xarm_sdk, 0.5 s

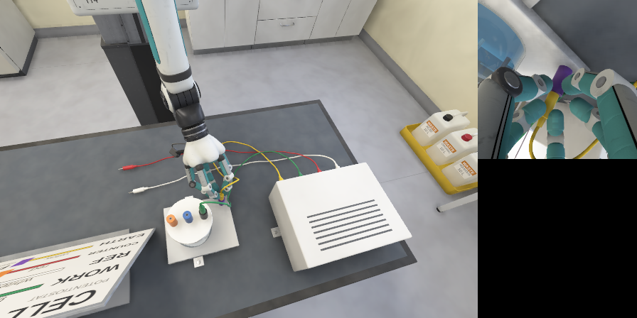R 633 168 909, 66 18 -73, -3 98 21, 26, tips 0 -21 147, 20 -6 147, 12 17 146, -14 15 146, -20 -4 146. Base. Camera 853 133 1444, -48 18 -86, 25 97 6
arm.set_servo_cartesian([633.1, 168.4, 908.7, 163.6, 40.8, 171.0])
arm.set_gripper_position(140)
arm.move_thumb(0.0, -21.2, 146.8)
arm.move_index(19.7, -6.2, 146.6)
arm.move_middle(12.2, 17.1, 146.4)
arm.move_ring(-13.9, 15.4, 146.0)
arm.move_little(-20.2, -4.4, 146.0)
base.move(0.0, 0.0, 0.0)

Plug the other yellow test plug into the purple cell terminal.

arm.set_servo_cartesian([617.0, 163.8, 905.3, 163.9, 40.4, 171.2])
arm.set_gripper_position(128)
arm.move_thumb(0.0, -21.3, 146.9)
arm.move_index(20.7, -6.3, 146.7)
arm.move_middle(12.5, 17.8, 146.5)
arm.move_ring(-16.4, -0.9, 137.0)
arm.move_little(-12.8, 10.2, 137.0)
base.move(-0.1, 0.0, 0.0)
